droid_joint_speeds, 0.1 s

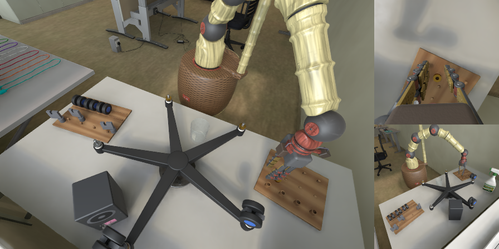R joints -63 33 26 70 -1 51 115, 348 607 89, 0 -2 -100, -79 -62 1, 37. Torso joints 184. Base. Camera 790 539 679, -48 -41 -78, -70 71 6

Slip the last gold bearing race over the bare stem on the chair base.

[-0.19, 0.21, -0.01, -0.17, -0.06, -0.07, 0.69, 0.72, 0.000, 0.000, 0.000, 0.00]
